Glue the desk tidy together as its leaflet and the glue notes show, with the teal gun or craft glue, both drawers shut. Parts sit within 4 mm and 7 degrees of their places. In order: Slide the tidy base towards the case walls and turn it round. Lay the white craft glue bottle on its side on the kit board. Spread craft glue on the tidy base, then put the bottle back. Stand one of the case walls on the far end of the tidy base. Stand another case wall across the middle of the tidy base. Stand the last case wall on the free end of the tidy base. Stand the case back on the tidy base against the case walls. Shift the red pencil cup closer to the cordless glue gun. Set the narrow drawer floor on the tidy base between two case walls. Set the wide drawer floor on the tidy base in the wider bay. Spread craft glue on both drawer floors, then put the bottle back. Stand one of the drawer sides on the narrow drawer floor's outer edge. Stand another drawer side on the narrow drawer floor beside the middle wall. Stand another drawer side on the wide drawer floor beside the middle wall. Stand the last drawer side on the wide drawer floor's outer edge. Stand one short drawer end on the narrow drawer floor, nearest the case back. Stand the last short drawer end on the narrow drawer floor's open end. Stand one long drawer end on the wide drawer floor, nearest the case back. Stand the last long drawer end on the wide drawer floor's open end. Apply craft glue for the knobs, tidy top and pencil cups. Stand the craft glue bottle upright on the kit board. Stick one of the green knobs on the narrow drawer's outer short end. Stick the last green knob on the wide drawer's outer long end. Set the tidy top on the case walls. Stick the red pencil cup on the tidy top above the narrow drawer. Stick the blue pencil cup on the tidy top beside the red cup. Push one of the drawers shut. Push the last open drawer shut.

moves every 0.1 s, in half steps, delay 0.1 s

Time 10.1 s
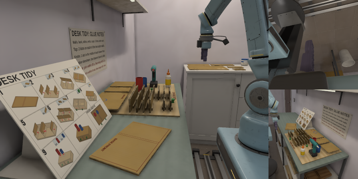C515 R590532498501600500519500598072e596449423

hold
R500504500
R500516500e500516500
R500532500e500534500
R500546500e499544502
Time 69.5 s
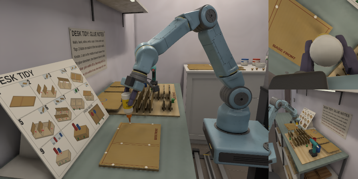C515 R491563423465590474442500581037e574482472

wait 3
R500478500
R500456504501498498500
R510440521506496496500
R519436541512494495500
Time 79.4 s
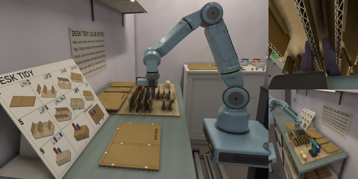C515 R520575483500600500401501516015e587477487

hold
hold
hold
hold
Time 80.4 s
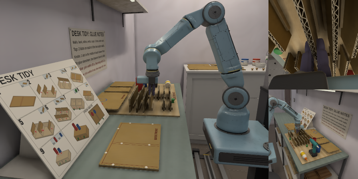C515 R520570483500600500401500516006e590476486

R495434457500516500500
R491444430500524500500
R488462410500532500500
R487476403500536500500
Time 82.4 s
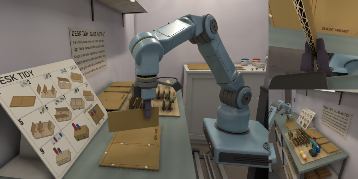C515 R506561385501600501483500599006e564495441

R489528404500534500500
R489528416500530500500
R492524437497522501500
R494520459497514501500
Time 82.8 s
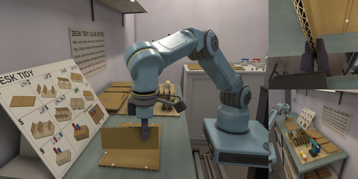C515 R504567364501600501509499600006e559510424

R497510480500508500500
hold
hold
hold
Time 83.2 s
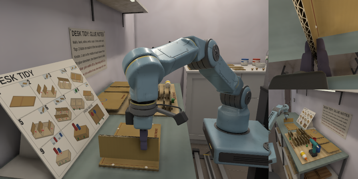C515 R503570359501600501516499599006e558516419

R501514498
R503526499
R500528500
R500520500
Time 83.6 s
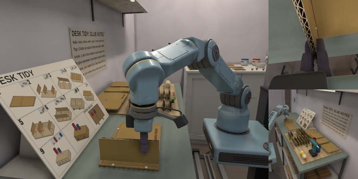C515 R503573359501600501516499599006e558516419

R500514500
R502510501499500502500
hold
hold
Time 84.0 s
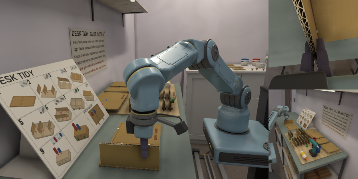C515 R503576359500600500516500599006e558515420

R498504499
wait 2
R498504499500500500510
R498504499500500500509
hold
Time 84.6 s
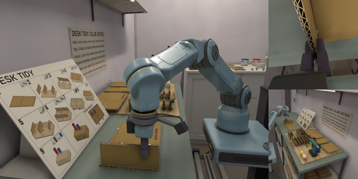C515 R503576359500600500516500599006e558516420

hold
hold
R500500496
hold
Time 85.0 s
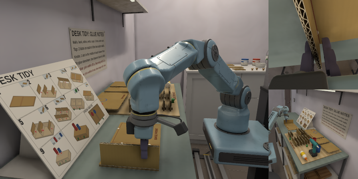C515 R503577359500600500516500599015e558516420

R499500497
hold
hold
hold
R500478500
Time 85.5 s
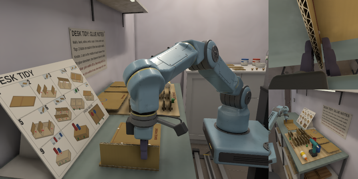C515 R503577358500600500516500599015e557516419

R500458500
R500450504500498500500
R502456514500494500500
R503466538500486500500
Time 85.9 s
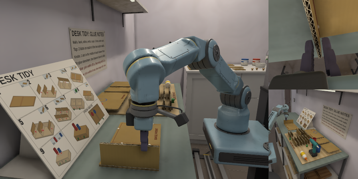C515 R503569358500600500515500599015e558515419

R505476561500478500500
R504486583500472500500
R508488598500466500500
R508490607500462500500
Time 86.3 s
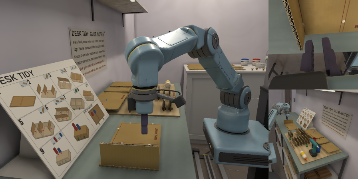C515 R504564370500600500500500600015e561504430

R509494606501462498500
R508496603501464498500e516456578
R508496603500464500500
R507496605500462500500
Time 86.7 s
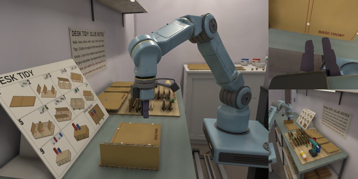C515 R506562393500600500472500596015e565492447

R507498605502462501500
R508500603502464501500
R507500605501464498500
R507500605501462498500
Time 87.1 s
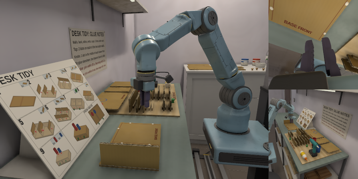C515 R508562416500600500446500584015e572484462

R507500605500462500500
R508500603500464500500
R508502603500464500500
R507502605500462500500
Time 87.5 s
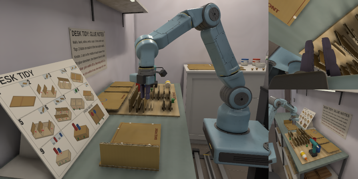C515 R510562442500600499422501563015e580479475

R508500603502462501500
R506502602502464501500
R508502603501464498500
R508504598501464498500
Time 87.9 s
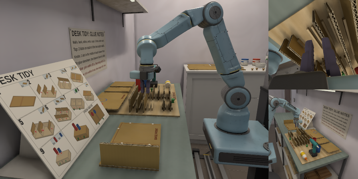C515 R511562462500600500409500542015e585477481

R506504589500468500500
R506502566500476500500
R503500547500484500500
R501500521500492500500
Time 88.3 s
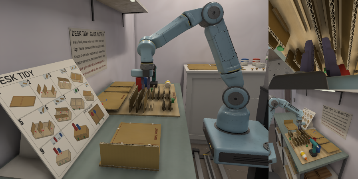C515 R513563482500600499402500520015e587476487

hold
R500500500
hold
R500502500
R498516499
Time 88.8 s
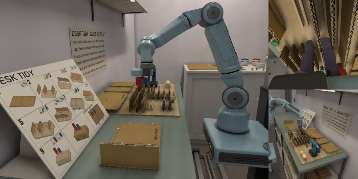C515 R513563484500600499401500516015e588476488

R498532499502500501500
R500544500
R501546498
R496538500
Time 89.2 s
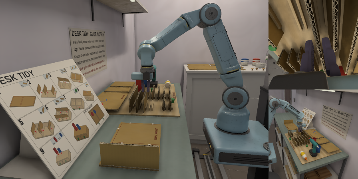C515 R513569484500600500401500516015e585478489

R493528501
R495514502
hold
hold
